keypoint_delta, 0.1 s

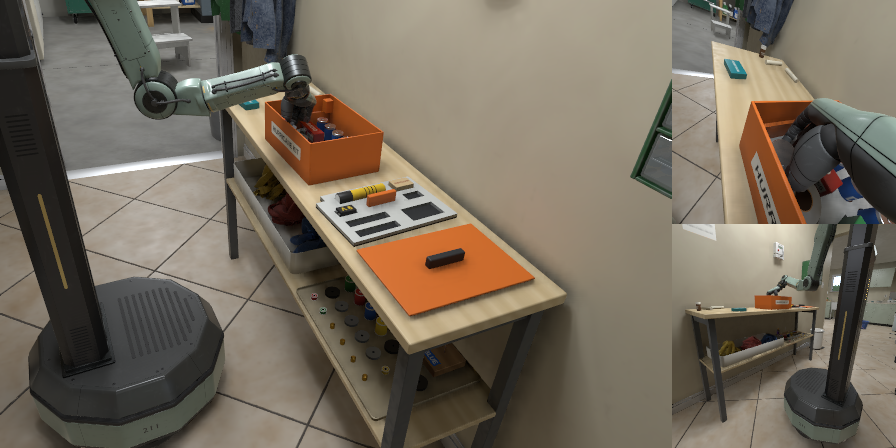R -99 620 1438, -18 98 11, 29 -5 96, 26, tips 20 25 148, 20 87 150, 8 53 76, -13 51 68. Base. Camera 1471, 3 55 83, 100 -6 0

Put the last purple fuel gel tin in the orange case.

R500504500505499515496501485t502518496i503481496m500500501r500500500
